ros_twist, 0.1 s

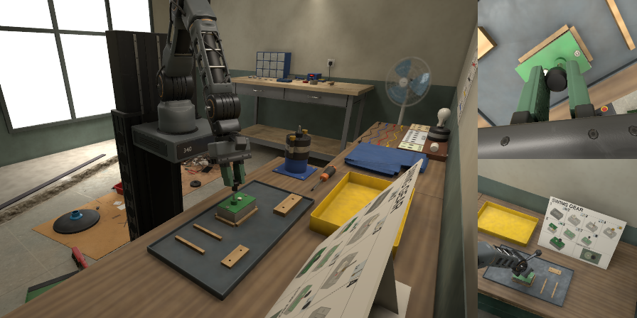R 494 -143 115, 33 -11 -94, -31 -95 0, 22. Base. Camera 932 -618 432, -62 69 -37, 74 67 2

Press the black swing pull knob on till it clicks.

twist: {linear: {x: -0.002, y: -0.005, z: -0.013}, angular: {x: 0.00, y: 0.00, z: 0.00}}
gripper: {position: 0.000}
cmd_vel: {linear: {x: 0.000, y: 0.000}, angular: {z: 0.00}}
